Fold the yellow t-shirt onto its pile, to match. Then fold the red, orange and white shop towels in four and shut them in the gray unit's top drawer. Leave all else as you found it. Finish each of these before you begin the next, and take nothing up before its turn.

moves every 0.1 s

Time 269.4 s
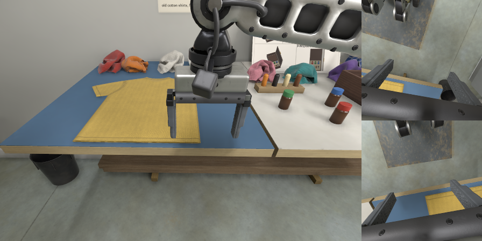C535 R513553318500600500400500500110e582509297 L421536294500600500400500500110e384489232 E500535

hold
hold
hold
hold
R500498500 L500498500
R500494500e500494500 L500494500e500494500
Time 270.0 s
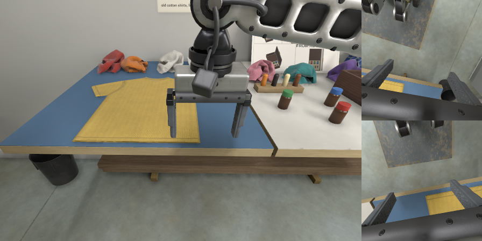C535 R514553318500600500400500500110e582509297 L421536294500600500400500500110e384490232 E500535

R500488500e500488500 L500488500e500488500
R500483500e500482500 L500483500e500482500
R500479500e500479500 L500479500e500479500
R500474500e500477500 L500474500e501476500
R500473500e499476500 L500473500e501476500
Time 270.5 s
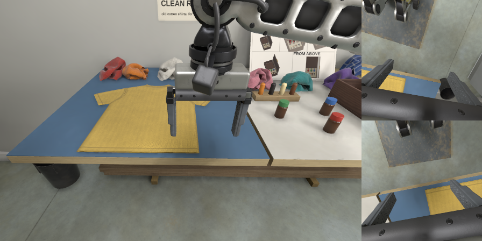C535 R514552318500600500400500500110e582510297 L421534294500600500400500500110e384490232 E500535

R500476500e500477500 L500476500e500477500
R500478500e500477500 L500478500e500478500
R500478500e500478500 L500478500e500478500
R500478500e500478500 L500478500e500478500
R500478500e500478500 L500478500e500478500
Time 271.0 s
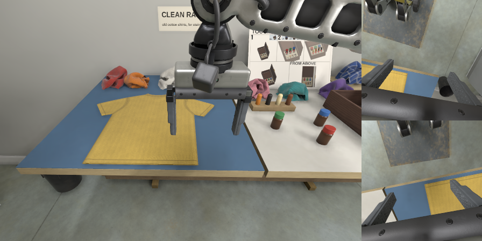C535 R513551318500600500400500500110e582509297 L421534294500600500400500500110e384490232 E500535

R500479500e500478500 L500478500e500478500
R500478500e500478500 L500478500e500478500
R500478500e500478500 L500479500e500478500
R500479500e500479500 L500480500e500479500
R500480500e500480500 L500480500e500479500
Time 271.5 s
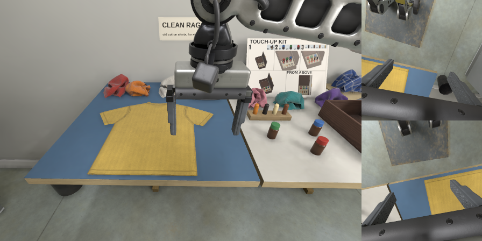C535 R513551318500600500400500500110e582509297 L421534294500600500400500500110e384490232 E500535

R500480500e500479500 L500479500e500479500
R500480500e500479500 L500479500e500479500
R500479500e500479500 L500479500e500479500
R500479500e500479500 L500479500e500479500
R500481500e500480500 L500481500e499480500
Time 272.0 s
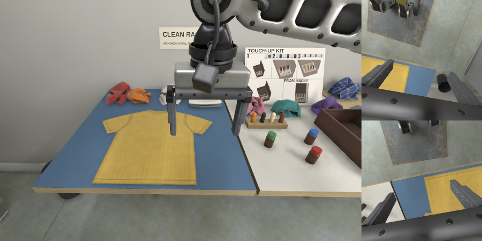C535 R513552318500600500400500500110e582509297 L421534294500600500400500500110e384490232 E500535

R500485500e501482501 L500486500e498482501
R500491500e501488501 L500491500e498488501
Le500495500
hold
hold
